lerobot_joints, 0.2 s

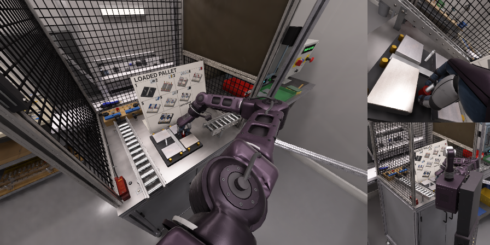R joints 103 107 -117 95 127 -62 -72, 303 -441 34, -2 12 -99, 68 73 8, 11, tips 13 23 104, 13 56 105, 6 36 56, -8 35 50, -18 33 46. Torso joints 687. Base. Head -60 43. Camera 91 -76 513, 36 -63 -68, -87 -50 0
{"j1.pos": 103.0, "j2.pos": 107.2, "j3.pos": -117.0, "j4.pos": 95.0, "j5.pos": 127.1, "j6.pos": -62.4, "j7.pos": -71.8, "grip.pos": 13, "thumb_x.pos": 12.7, "thumb_y.pos": 22.6, "thumb_z.pos": 104.5, "index_x.pos": 13.2, "index_y.pos": 55.7, "index_z.pos": 105.4, "middle_x.pos": 5.5, "middle_y.pos": 36.4, "middle_z.pos": 56.1, "ring_x.pos": -8.4, "ring_y.pos": 34.6, "ring_z.pos": 49.9, "little_x.pos": -17.8, "little_y.pos": 33.5, "little_z.pos": 45.6, "t1.pos": 686.7, "forward.pos": 0.0, "left.pos": 0.0, "turn_left.pos": 0.0, "pan.pos": -60.2, "tilt.pos": 43.0}

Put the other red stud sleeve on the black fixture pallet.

{"j1.pos": 102.7, "j2.pos": 107.8, "j3.pos": -113.8, "j4.pos": 96.0, "j5.pos": 126.1, "j6.pos": -64.5, "j7.pos": -69.5, "grip.pos": 13, "thumb_x.pos": 12.8, "thumb_y.pos": 22.9, "thumb_z.pos": 104.4, "index_x.pos": 13.1, "index_y.pos": 55.6, "index_z.pos": 105.3, "middle_x.pos": 5.5, "middle_y.pos": 36.4, "middle_z.pos": 56.4, "ring_x.pos": -8.6, "ring_y.pos": 34.5, "ring_z.pos": 49.2, "little_x.pos": -17.4, "little_y.pos": 33.8, "little_z.pos": 44.8, "t1.pos": 686.7, "forward.pos": -0.2, "left.pos": 0.0, "turn_left.pos": 0.0, "pan.pos": -60.2, "tilt.pos": 43.0}
